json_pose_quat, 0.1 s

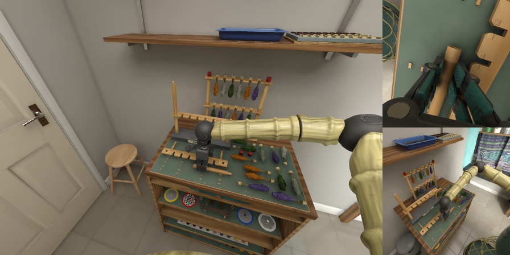R 626 69 33, 0 0 -100, 100 -6 0, 21. Camera 136 18 647, 78 17 -60, 21 -98 0
{"arm": {"position": [0.626, 0.069, 0.033], "rotation": [0.000, -0.728, -0.686, 0.000], "gripper": 0.021}}

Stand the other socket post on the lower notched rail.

{"arm": {"position": [0.624, 0.068, 0.032], "rotation": [0.001, -0.727, -0.686, 0.001], "gripper": 0.010}}
